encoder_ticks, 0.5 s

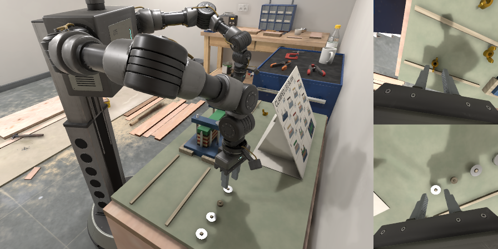R joints 98 37 -125 88 -60 8 0, 559 -346 76, 0 0 -100, -63 -77 0, 41. L joints 96 25 -125 71 -60 15 -59, 621 305 79, 0 0 -100, -30 -96 0, 32. Torso joints 777. Base. Camera 498 -843 600, -12 83 -54, 99 13 -2
3169,2465,621,3047,1366,2138,2052,41,3144,2335,620,2851,1361,2224,1372,32,777,0,0,2048

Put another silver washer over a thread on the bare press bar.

3131,2460,630,3028,1380,2119,1879,41,3141,2333,620,2850,1362,2223,1373,32,779,0,0,2048
